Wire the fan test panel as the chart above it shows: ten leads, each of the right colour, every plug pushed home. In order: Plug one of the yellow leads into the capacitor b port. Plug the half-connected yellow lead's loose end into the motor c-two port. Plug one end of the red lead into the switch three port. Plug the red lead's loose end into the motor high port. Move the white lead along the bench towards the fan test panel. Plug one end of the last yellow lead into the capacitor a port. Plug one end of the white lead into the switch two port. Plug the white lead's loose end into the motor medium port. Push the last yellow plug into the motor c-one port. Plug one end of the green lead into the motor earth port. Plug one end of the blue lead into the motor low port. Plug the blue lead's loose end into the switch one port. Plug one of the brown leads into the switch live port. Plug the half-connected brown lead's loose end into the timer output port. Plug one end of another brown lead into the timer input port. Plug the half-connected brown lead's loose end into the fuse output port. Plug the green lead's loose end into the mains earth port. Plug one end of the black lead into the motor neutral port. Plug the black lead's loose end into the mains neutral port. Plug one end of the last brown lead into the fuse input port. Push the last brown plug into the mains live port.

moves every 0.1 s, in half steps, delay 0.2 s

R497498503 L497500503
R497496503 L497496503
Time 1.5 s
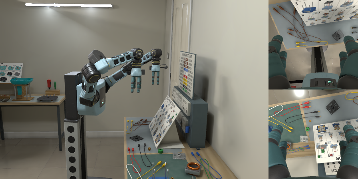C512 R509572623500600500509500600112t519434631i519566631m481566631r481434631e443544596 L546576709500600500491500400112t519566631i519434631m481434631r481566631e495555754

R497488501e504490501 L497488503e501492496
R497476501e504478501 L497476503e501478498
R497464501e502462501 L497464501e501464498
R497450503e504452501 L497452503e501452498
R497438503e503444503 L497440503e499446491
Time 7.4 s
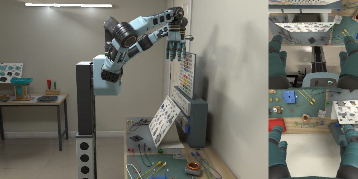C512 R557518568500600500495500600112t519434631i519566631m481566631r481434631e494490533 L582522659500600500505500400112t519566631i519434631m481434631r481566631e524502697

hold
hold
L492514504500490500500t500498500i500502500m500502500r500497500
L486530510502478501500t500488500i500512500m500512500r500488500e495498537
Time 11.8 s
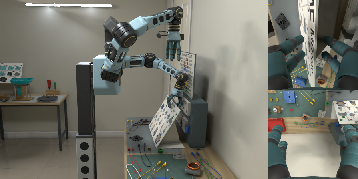C512 R557518568500600500495500600112t519434631i519566631m481566631r481434631e494490533 L575613665474597498596526507035t519526631i519475631m481475631r481526631e533535712

Lt500496500i500506500m500506500r500495500
Lt500496500i500505500m500505500r500495500
Lt500496500i500505500m500506500r500495500
Lt500496500i500506500m500506500r500495500
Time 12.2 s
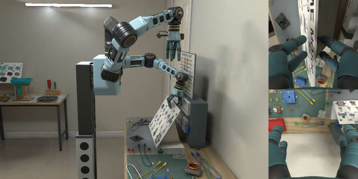C512 R557518568500600500495500600112t519434631i519566631m481566631r481434631e494490533 L575613665474597498596526507023t519520631i519481631m481482631r481520631e533535712

Lt500496500i500505500m500506500r500495500
Lt500496500i500505500m500501500r500495500
Lt500496500i500500499r500495500
Lt500496500r500495500
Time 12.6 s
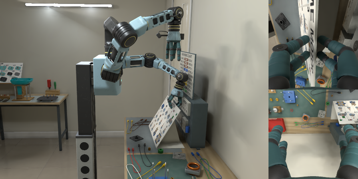C512 R557518568500600500495500600112t519434631i519566631m481566631r481434631e494490533 L575613665474597498596526507012t519515631i519486632m481487632r481514631e533535712

Lt500496500r500495500
Lt500496500r500495500
Lt500496500r500495500
Lt500496500i500499500
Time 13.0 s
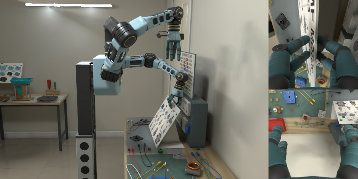C512 R557518568500600500495500600112t519434631i519566631m481566631r481434631e494490533 L575613665474597498596526507008t519510631i519486631m481486632r481509631e533535712

Lt500499500i500501500m500502499r500499500
Lt500494497i500511496m500513495r500490495
Lt500486491i500525487m500527486r500477485
Lt500478485i500535477m500537475r500466473
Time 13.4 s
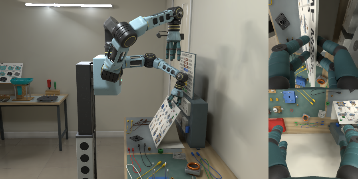C512 R557518568500600500495500600112t519434631i519566631m481566631r481434631e494490533 L575613665474597498596526507005t519506631i519486631m481486631r481505631e533535712

Lt500478484i500535475m500537472r500464469
Lt500479485i500534476m500536473
hold
Lt500479486i500533477m500535474
hold
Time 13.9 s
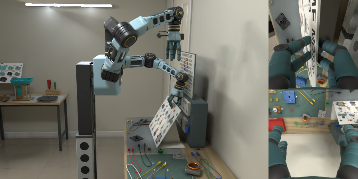C512 R557518568500600500495500600112t519434631i519566631m481566631r481434631e494490533 L575613665474597498596526507000t519504629i519491629m481491630r481503630e533535712

hold
hold
L497496503
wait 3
L491494501
L483490500501502498500
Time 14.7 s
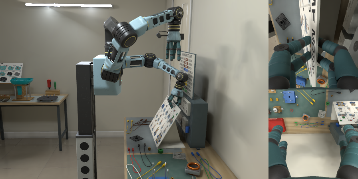C512 R557518568500600500495500600112t519434631i519566631m481566631r481434631e494490533 L575613665474597498596526507000t519504629i519491629m481491630r481503630e533535713

L473484498
L464478499e492474516
L451472499
L439466497
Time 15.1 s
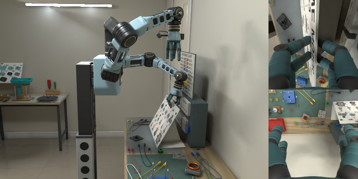C512 R557518568500600500495500600112t519434631i519566631m481566631r481434631e494490533 L572611665475597498597525507000t519504628i519491629m481491630r481503630e532533715

L431454496500500500500
L427442496
L437418498
L448398498
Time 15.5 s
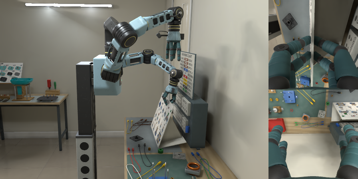C512 R557518568500600500495500600112t519434631i519566631m481566631r481434631e494490533 L563605664476597498597524506000t519503628i519491629m481490630r481502629e529526721

L448388498
L439392499t500480488i500534476m500537473r500466471
L420418509
L405448526e453472551
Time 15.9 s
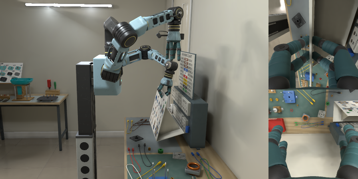C512 R557518568500600500495500600112t519434631i519566631m481566631r481434631e494490533 L554589664476597498597524507000t519503628i519491629m481490630r481502629e524518726

L404474556e440486569
L413488585e429502582
L429496606e417516591
L440498616e409526590
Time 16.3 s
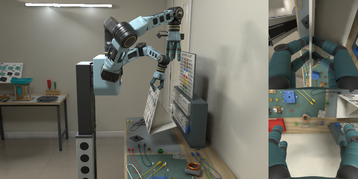C512 R557518568500600500495500600112t519434631i519566631m481566631r481434631e494491533 L540583670476597498597524506000t519503628i519491629m481490630r481502629e514515736

L446498621
L450498622
L452498623
L454498624
